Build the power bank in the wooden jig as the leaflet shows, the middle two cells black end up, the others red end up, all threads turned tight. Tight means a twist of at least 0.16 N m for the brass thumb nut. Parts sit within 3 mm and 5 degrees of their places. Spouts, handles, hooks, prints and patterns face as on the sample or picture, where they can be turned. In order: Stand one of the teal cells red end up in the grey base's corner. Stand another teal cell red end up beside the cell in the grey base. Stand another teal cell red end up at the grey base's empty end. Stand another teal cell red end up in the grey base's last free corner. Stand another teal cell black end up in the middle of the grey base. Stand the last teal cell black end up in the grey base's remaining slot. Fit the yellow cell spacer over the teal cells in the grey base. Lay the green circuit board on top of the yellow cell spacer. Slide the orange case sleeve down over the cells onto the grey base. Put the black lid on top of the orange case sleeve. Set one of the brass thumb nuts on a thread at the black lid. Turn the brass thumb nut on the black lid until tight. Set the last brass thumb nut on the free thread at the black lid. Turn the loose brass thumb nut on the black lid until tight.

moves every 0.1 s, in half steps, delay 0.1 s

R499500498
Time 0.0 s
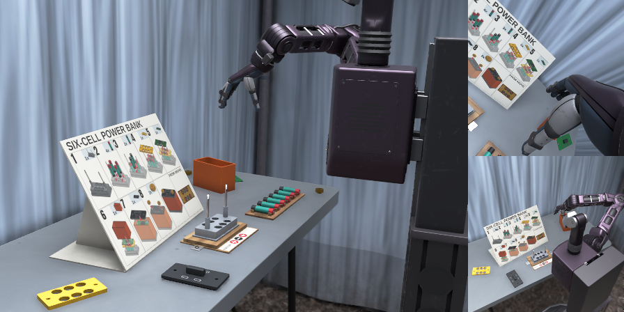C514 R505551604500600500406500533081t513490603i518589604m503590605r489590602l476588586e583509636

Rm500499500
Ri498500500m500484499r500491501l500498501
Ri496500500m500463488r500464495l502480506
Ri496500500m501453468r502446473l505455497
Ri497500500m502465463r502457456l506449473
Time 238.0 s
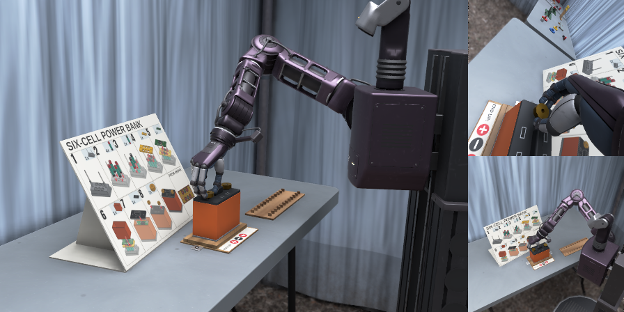C514 R488595553500600500429500429022t513523604i520557605m506557605r492534555l482533550e522518625

R502500499500496500500t500499500i499500500m500501500
Rt500504499i499497499m500498499l500500499
R501500497500506500500t501509497i499493498m500494498r500500497l500500498
R501500497500528500500t501514496i499492498m499492498l501500498
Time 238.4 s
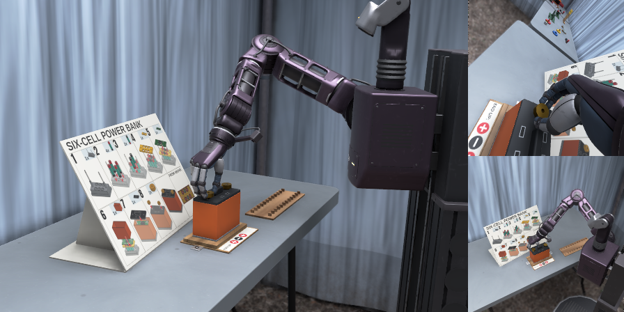C514 R488595553500600500430500429020t513524604i520557605m506557605r492534555l482533549e522518626

R503500497500556500500l501500498
R503498497502586499500r500500498l501500498e482502460
R501498497502608499500r500500498
R500500496501620502500i499492498r500500498l500500498e478490408
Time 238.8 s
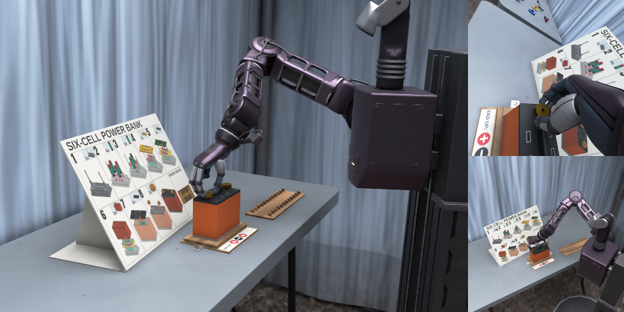C514 R488595553501600500405501470018t512525604i520557605m505555605r492534552l483533547e519519619

R501500497501624502500r500500498l500500498e487478387
R501500497501624502500e504458366
R499498498502624499500r500500498l500501498
R499498498502624499500e507490388
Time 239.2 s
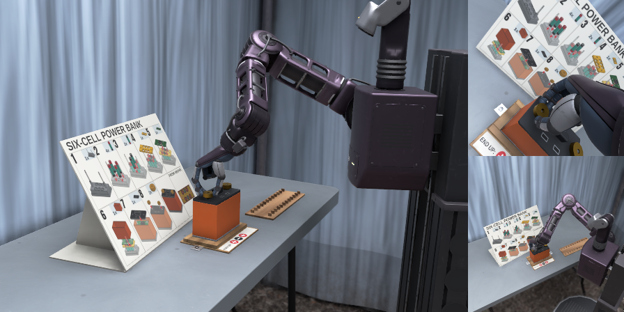C514 R488595552500600500412500548018t512525604i520556605m504555605r492534550l482533545e519514597

R500500500500622500500e513494394
R500498500501604502500t502512496m501496498r500501499l500501499e522488402
R500498500501580502500t502510497i499495499m500497499e521492421
R500498500500546500500t501503499i500499500m500499500r499500500
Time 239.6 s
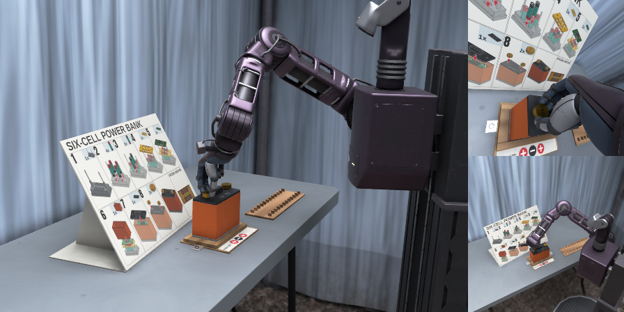C514 R488595552500600500464500593018t512525604i520556605m505555605r492534548l482534543e522513580

R500498500500516500500t500499500i500501500m499501500r500499501l500499501
R503500501500498500500t500497500i500503500m500503500
R503500501500490500500i500503500
R503500501500472500500i500502500e495498526
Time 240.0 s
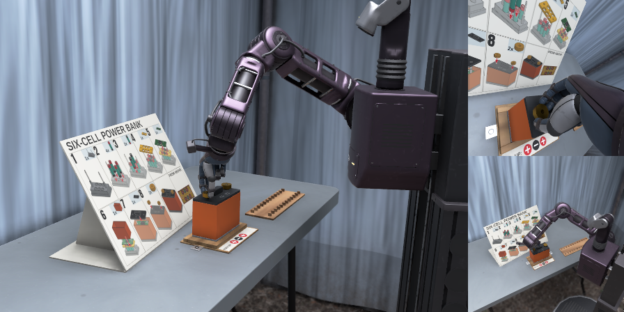C514 R488595552500600500469500595023t512522604i520558605m505557605r492533549l482533544e523513578

R502500499500446500500i500499500e487504550
R503500501499416498500t500499500i500499500m500501500r500500501l500500501e477512581
R502498499500394500500t500498500i500500501m500501500r500500502l500500502
R502498499500384500500i500501500m500501500l500500503
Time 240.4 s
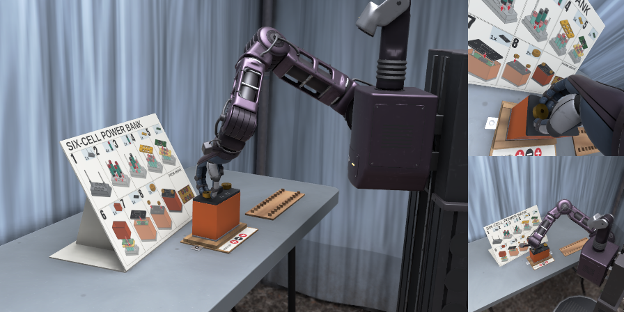C514 R488595553501600500435500576025t512521604i520558605m505558605r492533550l482533545e520513586

R504500499500382500500r500500502e502494595
R504500499500380500500m500501500r500500502l500500502e492530625
R502500499498382501500i500501500e494548635
R499498503498382501500m501501500r500500502l501500501
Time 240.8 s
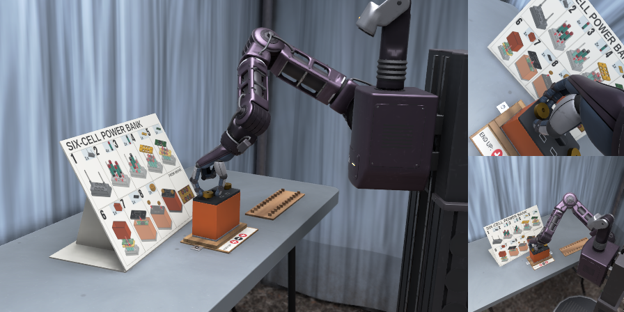C514 R488595552501600501400501508027t512520604i520559605m505559605r492533552l481533548e519514605

R501500502498384501500l501500501e518518594
R500498500500398500500r500500502
R499498498498420501500t501504500i500498500m500496500r500501502l500500502
R499498496498452501500i500501500
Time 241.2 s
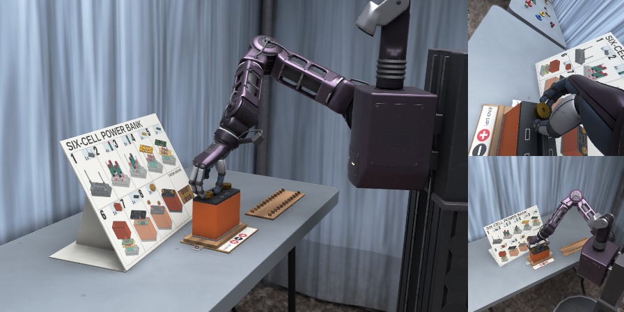C514 R488595553500600500423500436027t513520604i520560605m506560605r492533555l482533549e522518625

R501500497500478500500i500501500m500495500
R501500497500492500500t500502500m500501500
R501500497500496500500t500502501
R502500499500500500500t500498501m500499500
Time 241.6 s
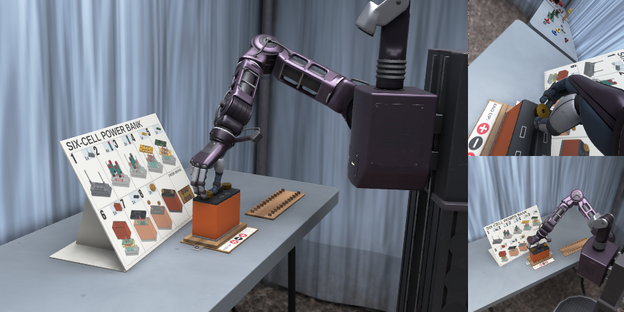C514 R488595553500600500430500428023t513523604i520561605m505558605r492534555l482533550e522518625

R502500499500506500500t500504499i500497500m500496499r500500499l500500499
R501500497502528499500t501510497i499494499m500492498r500500497l500500498
R501500497502554499500t500508497i500495499m500494498l501500498e491504482
R501500497500586500500t500504499i500498500l501500498
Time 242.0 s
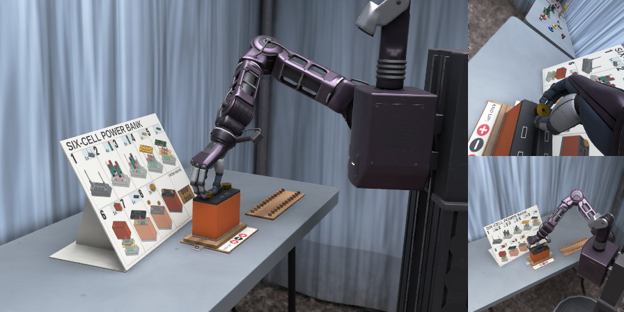C514 R488595553501600500420501440019t513525604i520557605m506557605r492534553l482533549e521519625

R501498497500608500500t500505499r500500498l501500498e479496433
R500498496501620502500t500507498i499498499m499494498r500500498l500500498
R500500496503624501500t500509498i499497499m499493498r500500498l500500498e485478388
R501500497503624501500t500511497r500500498l500500498e503462368
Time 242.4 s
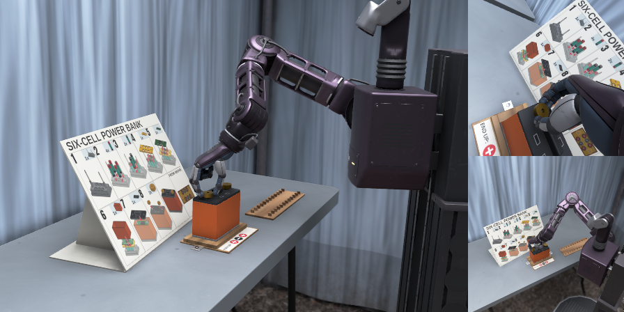C514 R488595552501600500401501510019t513525604i519557605m505556605r492534551l482533546e518518609

R500498500501624502500t501512497i500496500m500493498r500500498e509470377
R500498500501622502500t501513496i500496499r500500498l500500498e508488392
R500500500500620500500t501514496i500495499m500491497e512494397
R500498500500602500500r499501498l500501499e519490405
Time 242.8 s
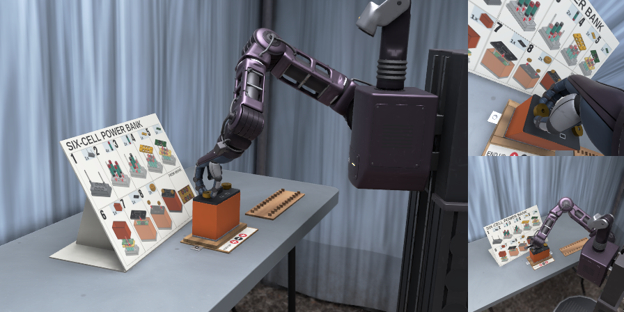C514 R488595552500600500431500573019t513525604i520556605m506556605r492534549l482533544e519514592

R500498500500580500500l500501499e522492423
R502498499500546500500
R502498499500520500500
Rt500512497i499497500m499493498r500501499l500501499
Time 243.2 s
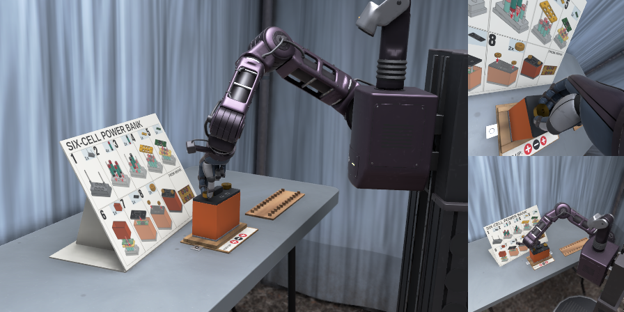C514 R488595552500600500472500596018t513525604i520556605m506556605r491535547l482534543e523513577

Rt500510497i499498499m499494498
hold
R503500501t500505499i500499500m500497499
R503500501500498500500t501500500i500499500m501500500r500499500l500499501
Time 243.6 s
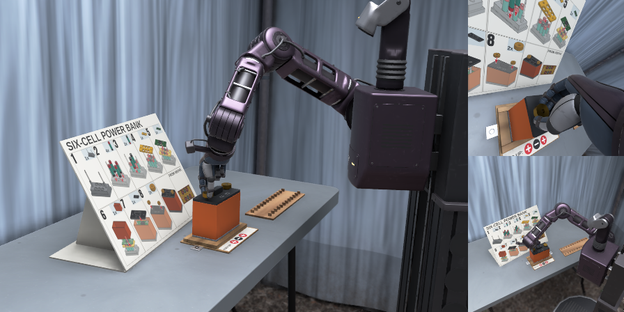C514 R488595552500600500472500596019t513524604i520556605m505556605r491536547l482535542e523513577

R503500501500496500500t500498500i500502500m501502500
R503500501500494500500t500497500i500504500m500504500
R503500501500482500500e496498517
R503498501500460500500i500501500e490500536
